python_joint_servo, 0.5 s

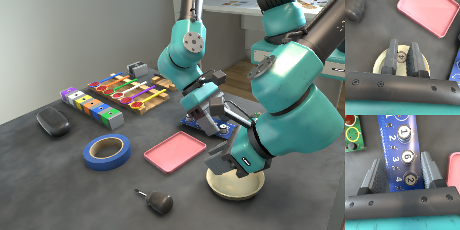R joints -10 58 79 29 44 75, 689 -19 25, -3 64 -77, 100 5 1, 59. L joints -3 66 52 36 50 87, 836 79 55, 24 -73 -64, -95 -31 -1, 18. Camera 1181 339 433, -58 -62 -52, -68 73 -11
right.servo_j([-0.168, 1.021, 1.386, 0.512, 0.770, 1.312])
right.gripper.move(0.059)
left.servo_j([-0.050, 1.158, 0.915, 0.637, 0.874, 1.515])
left.gripper.move(0.018)

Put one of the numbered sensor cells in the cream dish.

right.servo_j([-0.165, 1.034, 1.384, 0.511, 0.762, 1.304])
right.gripper.move(0.048)
left.servo_j([-0.043, 1.187, 0.896, 0.632, 0.873, 1.511])
left.gripper.move(0.028)
